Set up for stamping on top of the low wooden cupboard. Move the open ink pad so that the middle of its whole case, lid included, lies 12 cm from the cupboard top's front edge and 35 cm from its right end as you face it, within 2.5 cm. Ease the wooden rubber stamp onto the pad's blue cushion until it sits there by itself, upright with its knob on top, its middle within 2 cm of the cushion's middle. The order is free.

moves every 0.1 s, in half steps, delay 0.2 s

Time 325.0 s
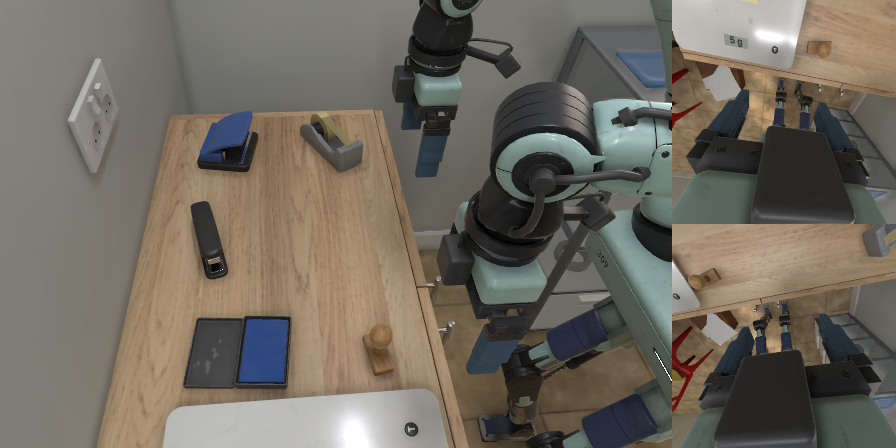C547 R534611389500600500492500600094e604548414 L538611319500600500492500600094e610549301

hold
R496502496500498502500
R489508491500498504496
R476518478497494508500
R458530465495490512496
R440544449495484518500
R426554438492480521496
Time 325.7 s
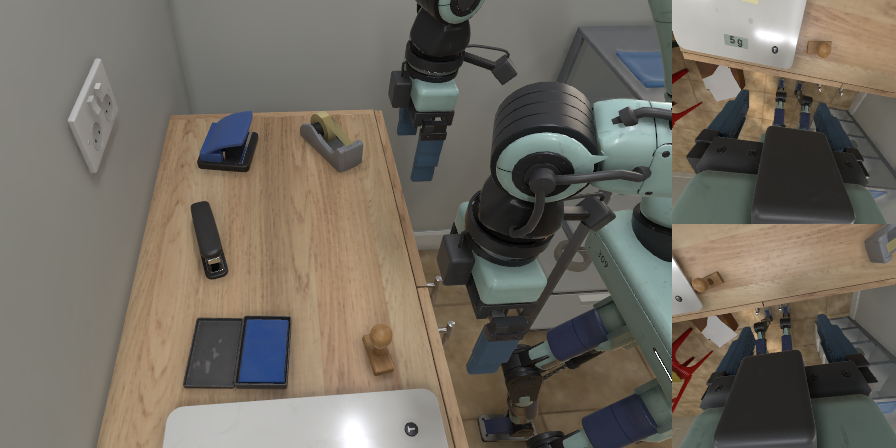C547 R530614386496600499489501599086e602548413 L538611319500600500492500600094e610549301

R417562430492480525500
R413562425492478527496
R411564425492478527500
R411562425492478527496
R411564425490478527500
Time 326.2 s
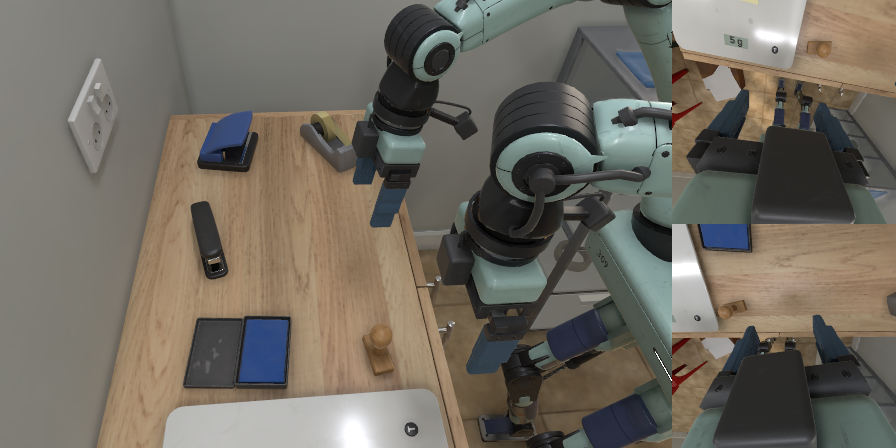C547 R513626371480598492474503596078e593556405 L538611319500600500492500600094e611549301

R411562423490478527496
R411562423492476527500
R413562425492478527497
R419558430492478527500
R428552437492482523500
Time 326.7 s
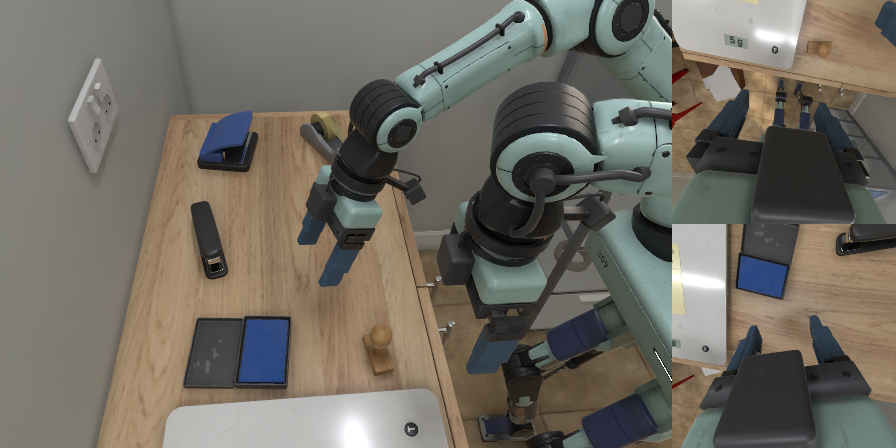C547 R495640355464591481457502590067e581569397 L538611319500600500492500600094e611549301

R443540452493486520500
R460526465495490514500
R477514480
R489506491
hold
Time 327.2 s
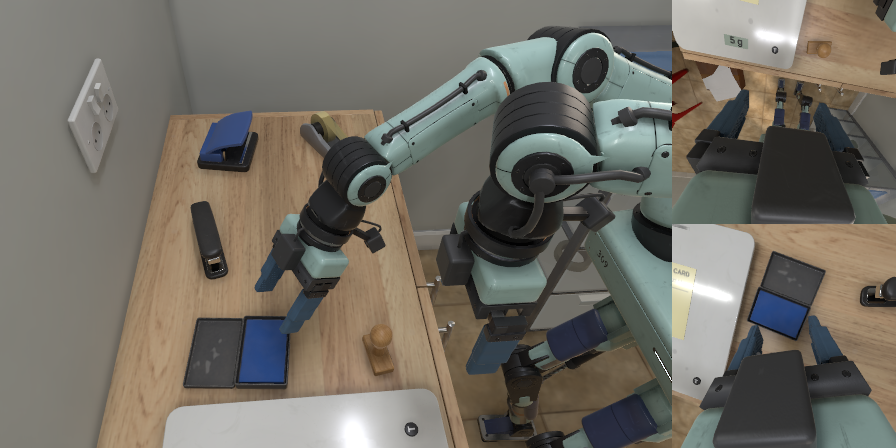C547 R483648345455585473448500586067e575581392 L538611319500600500492500600094e611549301

hold
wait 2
R500508498
R498518498
R496536494
R492546493500500502500
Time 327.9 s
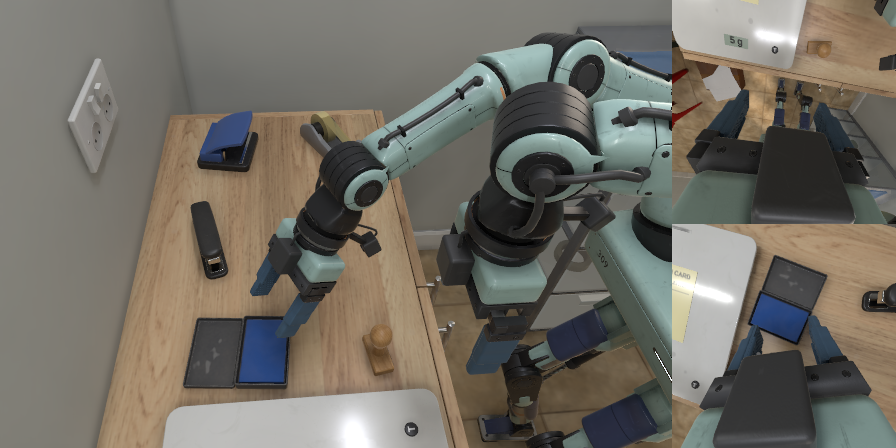C547 R483648344455585473448500586067e575581392 L538611319500600500492500600094e610549301

R492548493
R494544496
R498534498
R500528498
R500516500
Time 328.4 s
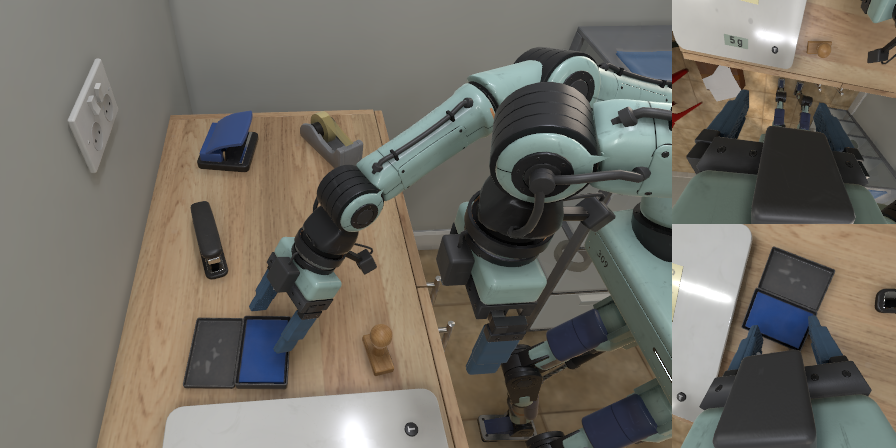C547 R481658343454585473448500586067e573587390 L538611319500600500492500600094e610549301

hold
hold
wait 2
R500502498500498500500
R498504498
R498504498500498498500
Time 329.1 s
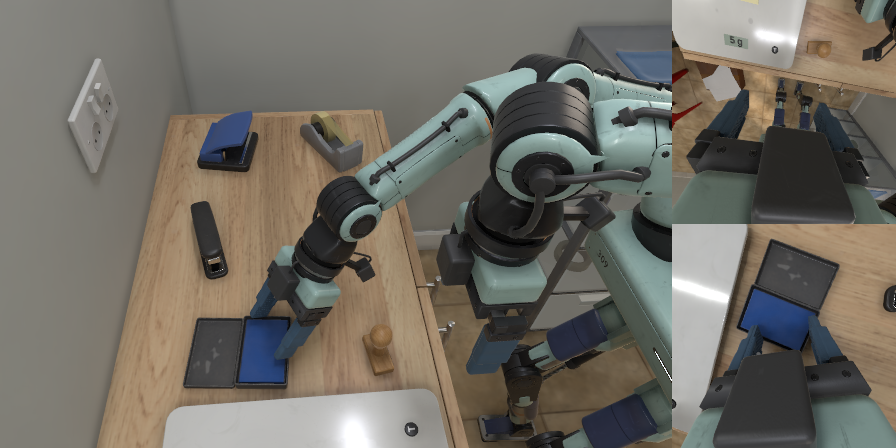C547 R482661343454585473448500585067e572588390 L538611319500600500492500600094e610549301

R500504502
R506504506
R513506515
R526506530
R541506547
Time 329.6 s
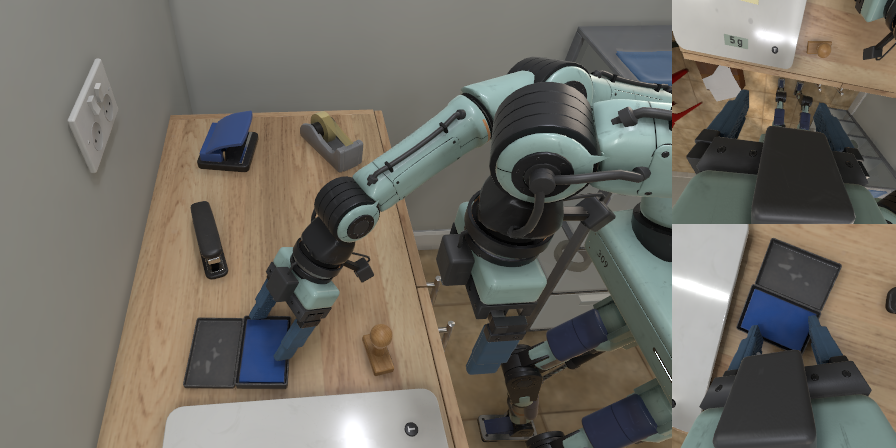C547 R481661343455585472447500585067e572589391 L538611319500600500492500600094e610549301

R555506566
R564508579
R570508589
R569508595
R567508599
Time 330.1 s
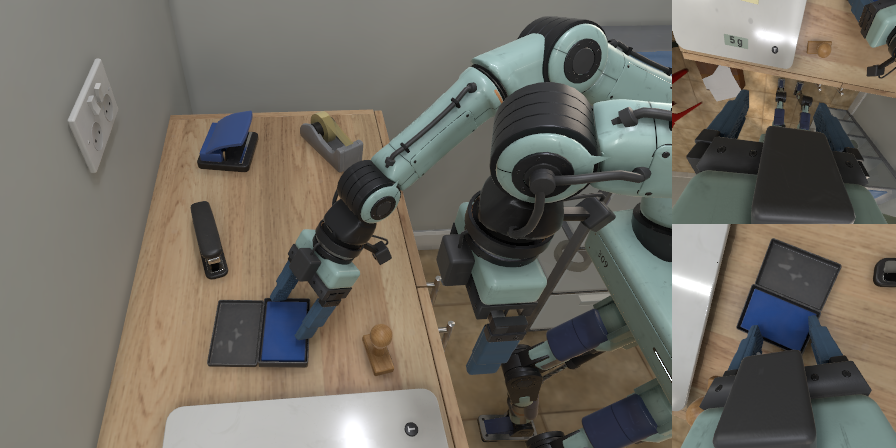C547 R491661354455584472447500585067e577574402 L538611319500600500492500600094e610549301

R565508601
R561506601
R556508604
R552506606
R548506608
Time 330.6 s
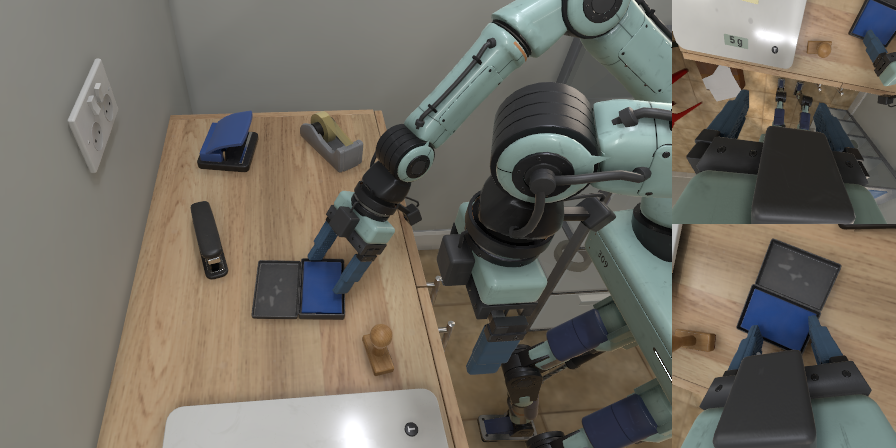C547 R503661373454584472447500585067e584566415 L538611319500600500492500600094e610549301

R546506608
R540506605
R535506597
R528506584
R519506564
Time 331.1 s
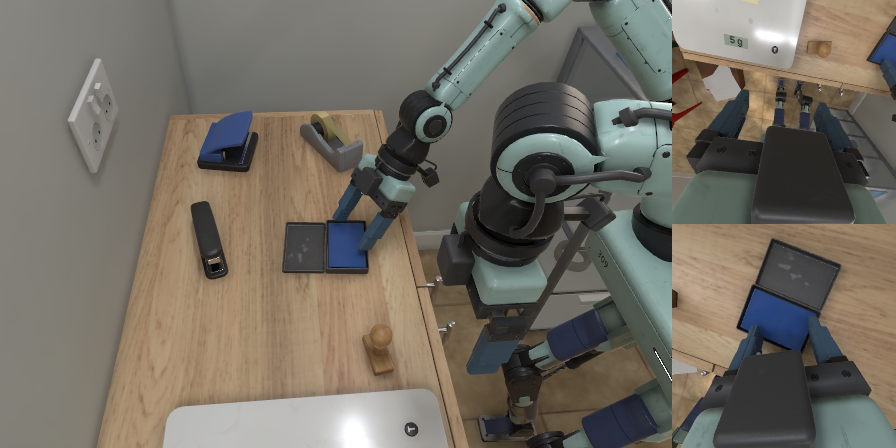C547 R513661395455585472447500585067e593562431 L538611319500600500492500600094e610549301

R513506543
R506506525
hold
hold
hold
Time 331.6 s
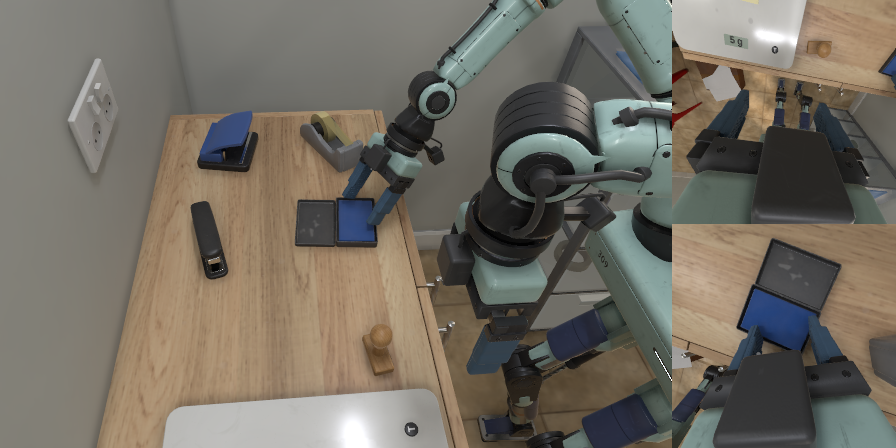C547 R517661408455585472447500585067e598562441 L538611319500600500492500600094e610549301

R500494502 L503498490
R500482498 L506498476
R501456486 L512494447
R502434468500502498500 L518492425
R507430436502504496500 L523488405
R509442408502506494500 L523490405
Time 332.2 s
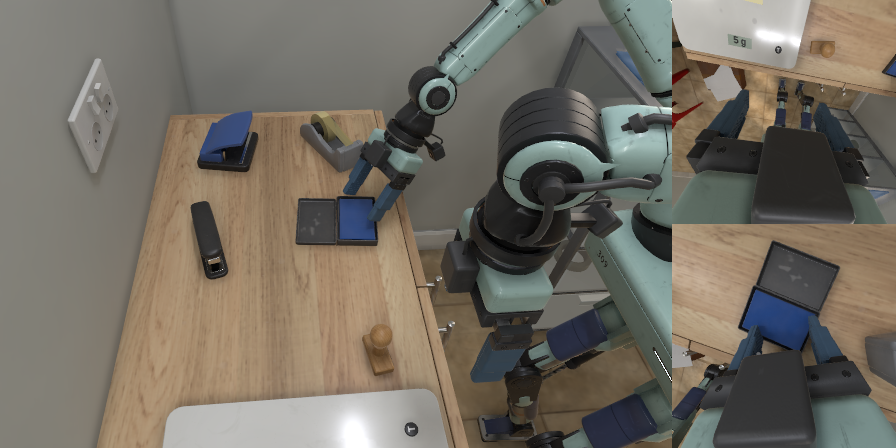C547 R517657407455585472447500585067e600559439 L539610314500600500492500600094e613548298

R511462384505506492500 L518492423
R511476374505506492500 L512494449
R512482371505506492500 L506498474
R512484371505506492500
R514486371505508490500
